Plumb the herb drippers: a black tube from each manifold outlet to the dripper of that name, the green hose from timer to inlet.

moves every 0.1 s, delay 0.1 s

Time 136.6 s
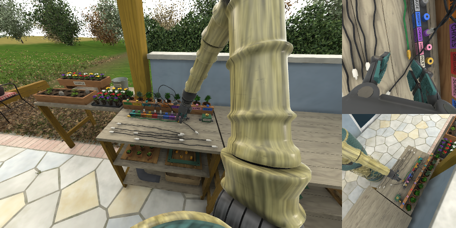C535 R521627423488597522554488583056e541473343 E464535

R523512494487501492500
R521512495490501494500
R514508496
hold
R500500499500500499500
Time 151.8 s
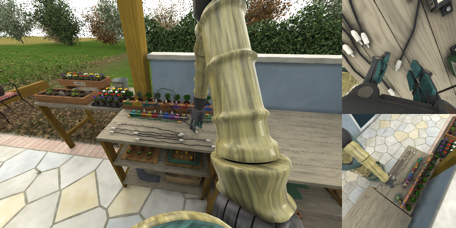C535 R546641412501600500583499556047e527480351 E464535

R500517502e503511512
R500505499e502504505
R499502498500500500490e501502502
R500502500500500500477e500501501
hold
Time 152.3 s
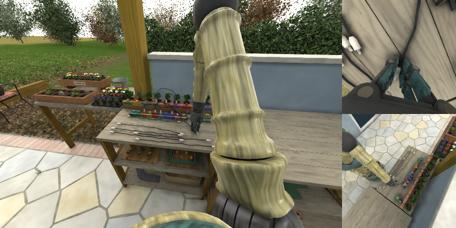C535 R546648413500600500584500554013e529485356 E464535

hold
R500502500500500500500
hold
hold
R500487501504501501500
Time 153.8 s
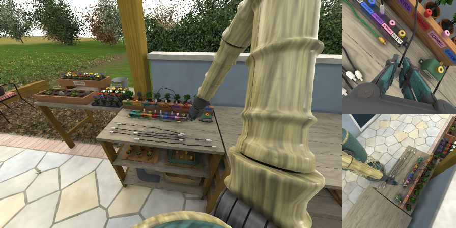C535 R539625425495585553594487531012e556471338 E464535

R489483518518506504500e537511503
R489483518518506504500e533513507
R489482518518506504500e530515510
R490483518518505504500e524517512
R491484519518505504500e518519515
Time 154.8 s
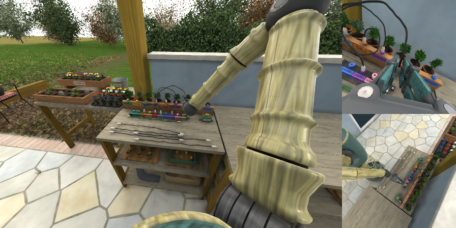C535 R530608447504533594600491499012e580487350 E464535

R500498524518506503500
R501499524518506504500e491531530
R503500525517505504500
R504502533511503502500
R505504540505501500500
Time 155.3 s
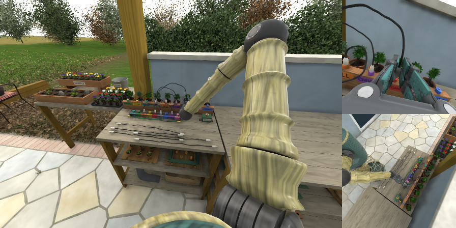C535 R532607463514501599599500486012e578506367 E464535

R504502530e495509508
R502501514e495502503
R500499504e498500501
hold
hold
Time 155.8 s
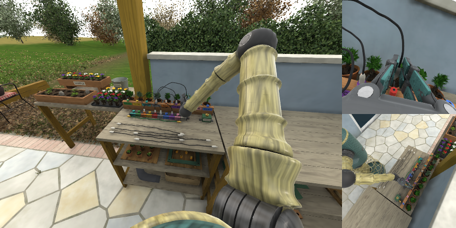C535 R533607472514500599599500486012e576509370 E464535

hold
R499499499
hold
hold
hold
R504516497
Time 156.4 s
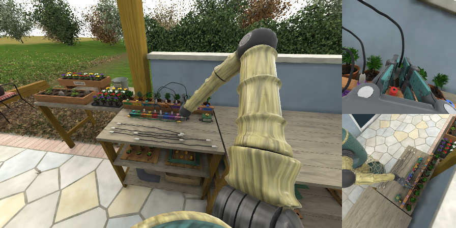C535 R533607472514500599599500486012e576508370 E464535

R508529496
R506525501
R502513506e508516506
R501504504e514514503
R503502502e515511501
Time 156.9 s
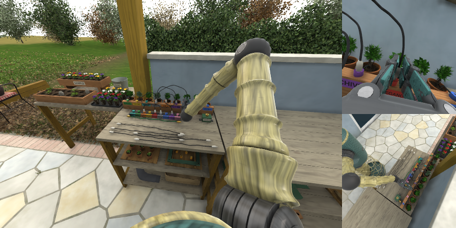C535 R535617473514500599599500486012e580518374 E464535

R500502502500500500500e508507501
R497502502e500504502
R498503501
R500503500
hold
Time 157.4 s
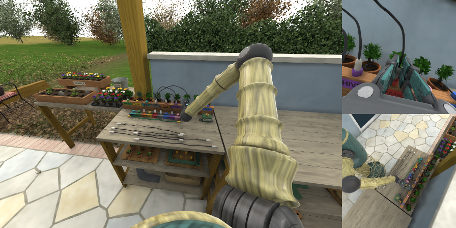C535 R535618474515500599599499485012e581520375 E464535

hold
hold
R500506500
R500510500499500500500
R500514500498500501500
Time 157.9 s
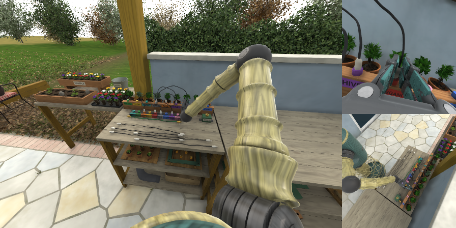C535 R535619474514499599599500486012e581521376 E464535

R500517500
R500515499500500500500
R500514498501500499500
R500513500495499500500
R501511502489499502500
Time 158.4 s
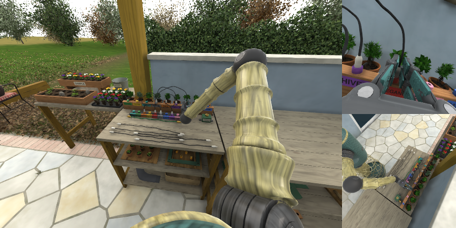C535 R535621474515494599599500485012e580524378 E464535

R500504501493500501500e502491494
R499499500499500500500e498494497
R500497499
hold
R500497499501500500500
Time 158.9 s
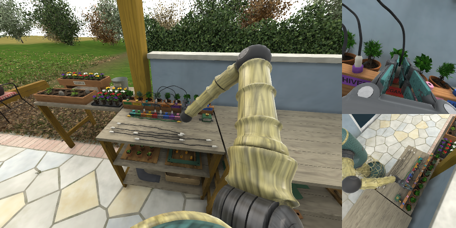C535 R535620473514501599599500486012e581521375 E464535

hold
hold
R499497499501500500513
hold
hold
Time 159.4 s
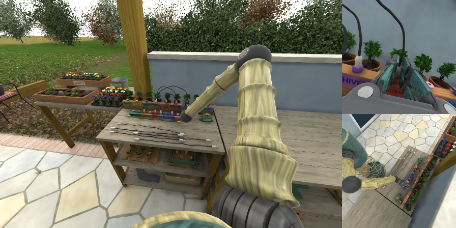C535 R535620474514500599599500486025e581521375 E464535

hold
R500501496
R497499477
R494496457e505489493
R492494448e503488493
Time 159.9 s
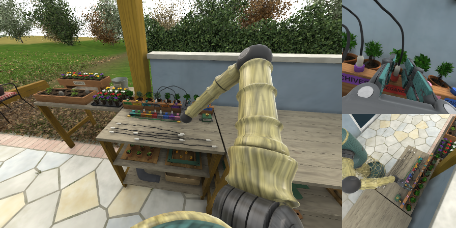C535 R534620467514500599599500486025e583519373 E464535

R491494448500499500531e504489492
R492495452497496504500e515489487
R492495456493491507500e526485479
R486494461491489509500e527484477
R478495467490488509500e521486480
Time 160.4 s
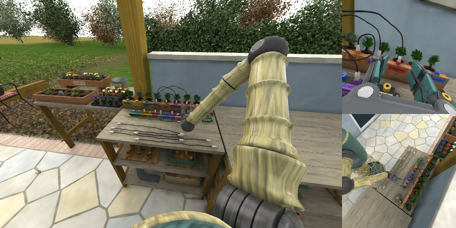C535 R530617441505508600600507495056e592511365 E464535

R466499480489488508500e512489487
R458503491487489507500e503493494
R454506497486489506500e500497498
R451506499485490506500e507509502
R448506500484492505500e498507506
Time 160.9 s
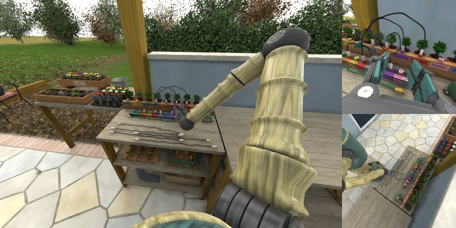C535 R509618433482529594597521512056e595510362 E464535

R448506501483494504500e477493507
R446506500482496503500e460482507
R445506499482499503500e449479507
R447505499483503502500e439477505
R450506500483506501500e433477501
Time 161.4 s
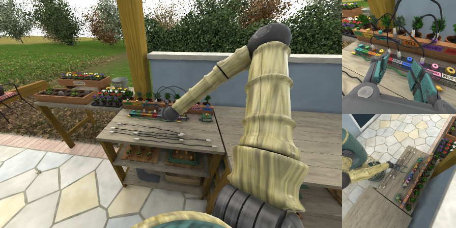C535 R483622434474553581594531509056e579504366 E464535

R452506500484508501500e432478498
R456505499485510500500
R460504499486511500500
R462504499487513501500
R465504499488514501500
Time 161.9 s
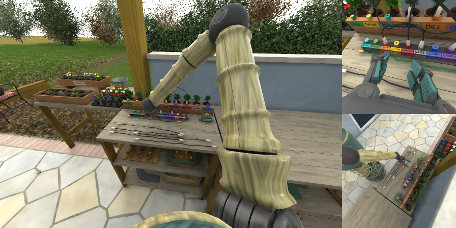C535 R456625434487576564593532481056e536493365 E464535

R467504499489514501500
R470504499490515502500
R472504500490516502500
R473504500491515502500
R473504499491515502500
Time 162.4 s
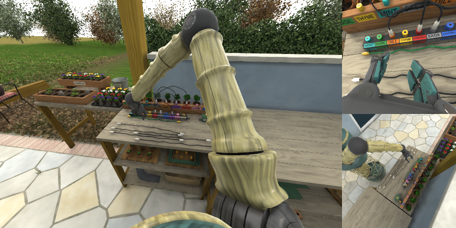C535 R440627434500586550583528452056e521498366 E464535

R474503499492516502500
R475503500492516502500
R476503500492516503500
R476503500493516504500
R477502500493516504500
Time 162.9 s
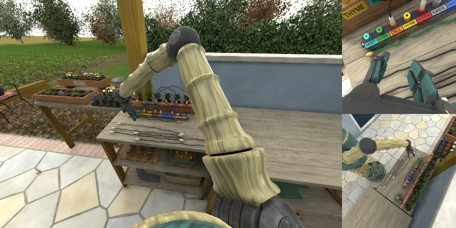C535 R425629434509594534563521425056e510508371 E464535

R477502499493516503500
R477503499494516503500
R478504500494516504500
R480504500494516505500
R482504500495516505500
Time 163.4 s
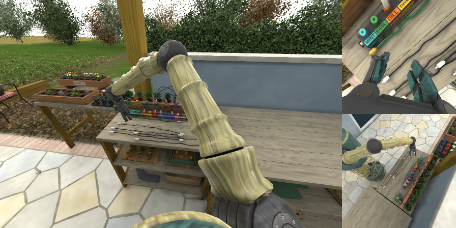C535 R413631434511598518535513407056e500518374 E464535

R483505500495517505500
R484506499495517505500
R485506499495516505500
R485506500495516505500
R483509500496514505500
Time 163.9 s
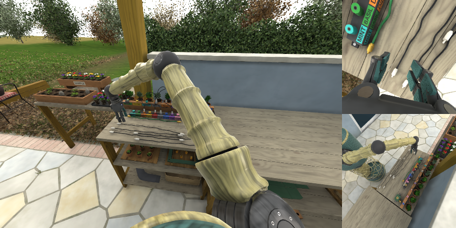C535 R403634434505600505503505400056e495527376 E464535

R481510500497511504500
R487506499499506502500
hold
hold
R501499500
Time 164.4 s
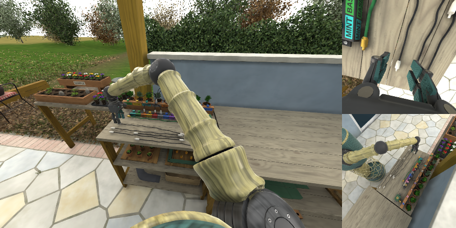C535 R396637434501600500486500401056e491532377 E464535

R500503500500500500467
R499516500
R499527499
R500526499
R500516500
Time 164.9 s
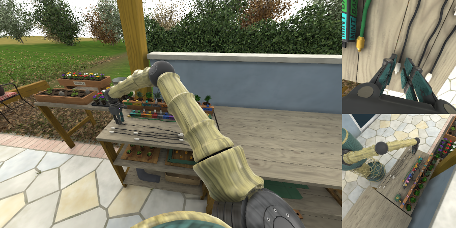C535 R396644434500600500486500401024e489536378 E464535

R500506499
hold
R500503499
R500503499500500500477
hold
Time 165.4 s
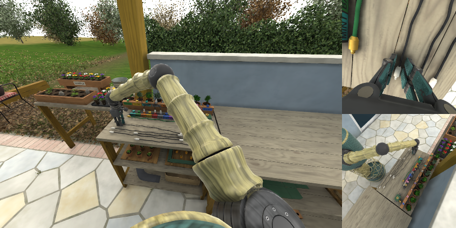C535 R396647434500600500486500401023e489538378 E464535

hold
hold
hold
hold
R500489501502498497500
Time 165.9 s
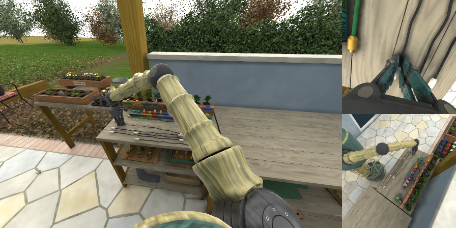C535 R396648434500600500486500401012e489538378 E464535

R501476502504495494500
R502471503507492491500
R504476504509490488500
R505481506509490487500
R507482509510490487500
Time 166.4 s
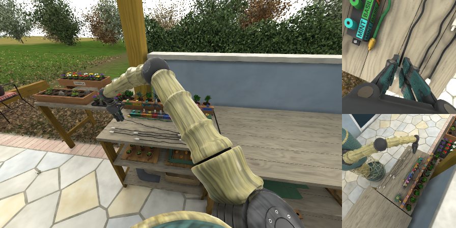C535 R398635436516598514502514401012e482530371 E464535

R509483510510489487500
R510483511510489487500
R510484513509489487500
R511485514509489487500
R512485514510489488500
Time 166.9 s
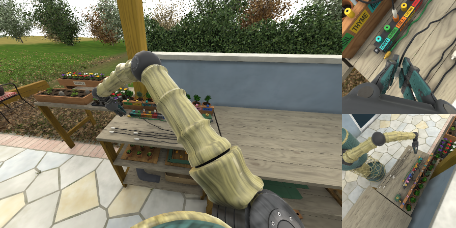C535 R403627442532589534525526407012e477525365 E464535

R511484513510489488500
R511484513510489487500
R510485514510489487500
R510485513509489487500
R511485513509489488500e490490485
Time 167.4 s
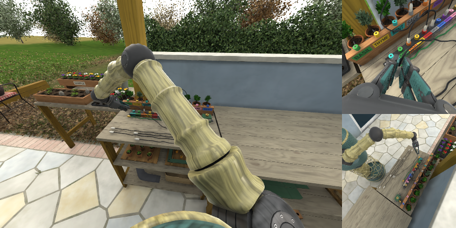C535 R410618450542569558553533422012e471518357 E464535

R511485514510489488500
R510484514510489487500
R509486514509489487500
R509488516509489488500
R508490517510489488500
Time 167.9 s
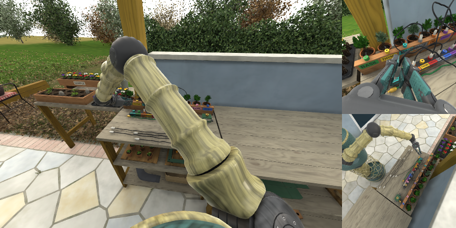C535 R415611458542549576574530439012e467514351 E464535

R507491518510489488500
R506494518509489488500
R505496519509489488500
R504497519510489488500
R502498519510489488500
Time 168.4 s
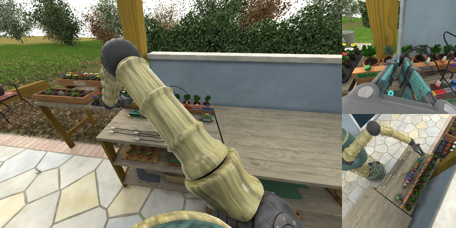C535 R419607469533526591590520461012e462515348 E464535

R502499519510489487500
R503500520509489487500
R503501522509490489500e498515509
R506502524508491491500e507515517
R518502524505494494500e513508518
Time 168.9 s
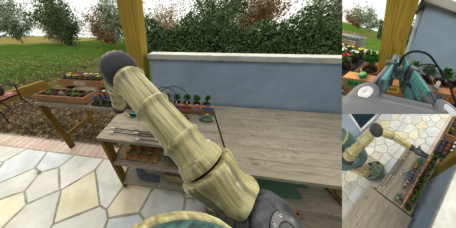C535 R420607480518503598598503482012e457523349 E464535

R530501519e516499514
R538499508e516489508
R539499498e514485503
R527499496
R514500498
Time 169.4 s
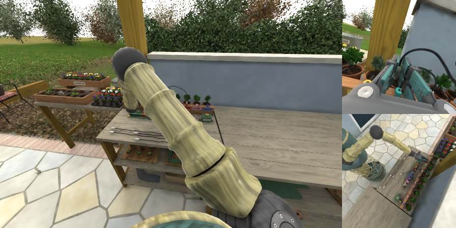C535 R438607486514500599599500486012e466520355 E464535

R506500499
hold
R500499500
hold
hold
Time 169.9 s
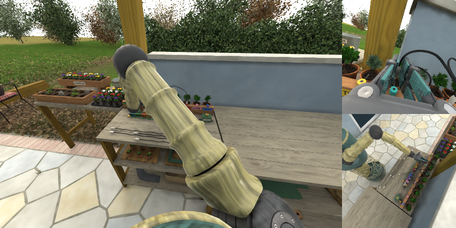C535 R440607486514500599599500486012e466519355 E464535

hold
hold
hold
R504516497
R507529496
R506525501e497516507
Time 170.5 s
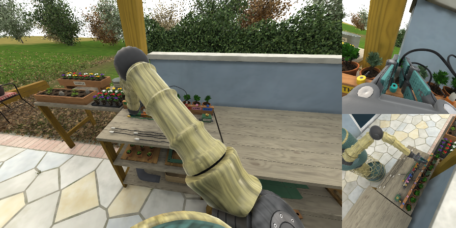C535 R441612485514500599599500486012e466521356 E464535

R502513506e498511505
R501505505e500506503
R503502503
R500502502
R497503502499500500500
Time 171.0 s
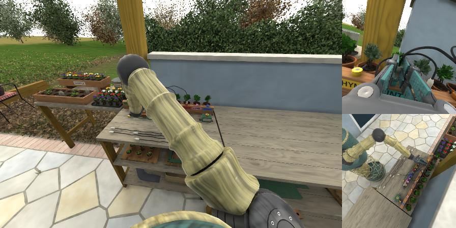C535 R442617487514499599599500486012e466526359 E464535

R498506501
R499511500
R500516500499500501500
R500518500
R499519499500500500500
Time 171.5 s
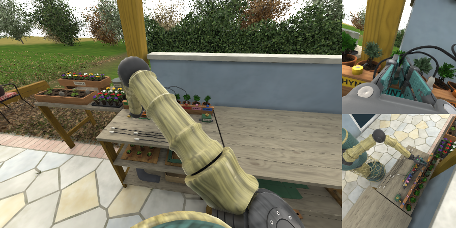C535 R442619488514499599599500486012e465529361 E464535

R499517499502500499500
R499514500496500500500
R499512502490500501500
R500506501494500501500
R498500499500500500500e497498496
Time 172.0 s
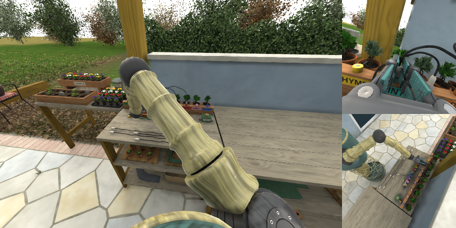C535 R442620488514501599599500486012e466529361 E464535

R499499499e495500496
Re498500499
hold
hold
hold
hold
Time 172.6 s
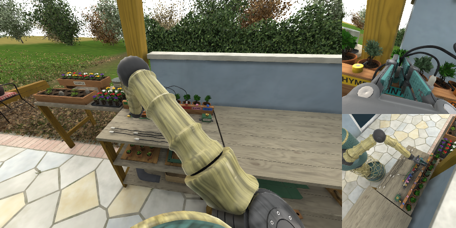C535 R442620487514501599599500486012e465528359 E464535

R499499499501500500513
hold
hold
hold
R499499488
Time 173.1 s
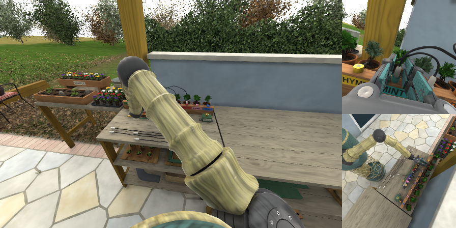C535 R442620487514500599599500486025e465528359 E464535

R496498467
R493496452e503477489
R493494449e505476489
R494495453496501499531
R494496457490502497500
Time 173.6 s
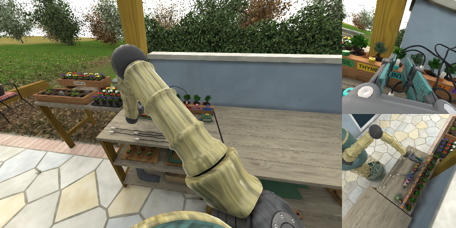C535 R439618466514501599599500486025e465519354 E464535

R497494460486503496500
R502494463484503497500
R510498468482502497500e519466486
R520501474482502497500
R528503479482501498500
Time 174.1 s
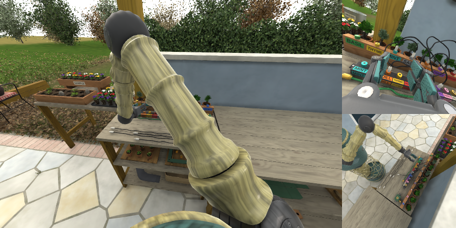C535 R441617446518527595598489484056e471501344 E464535

R533505484481500498500
R535507487481499499500
R534507488481498499500e543478505
R534506488482497499500e543480503
R533505487482496500500e545482504
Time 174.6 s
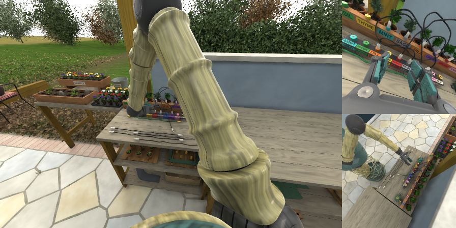C535 R460620437517559579598482493056e496485345 E464535

R532506487483494500500e546484504
R531505488483493500500e544487503
R529506488483492500500
R529505489484492500500
R529505489485491500500
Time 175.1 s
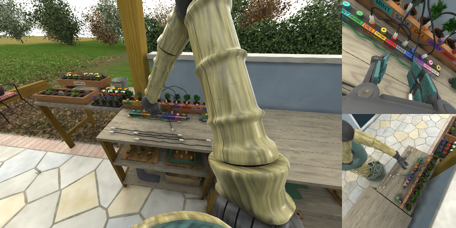C535 R475623431508579560598482511056e516479346 E464535

R527504489485490499500
R526504489485490499500
R526504490486489499500
R526505491486488498500
R524506490486488498500
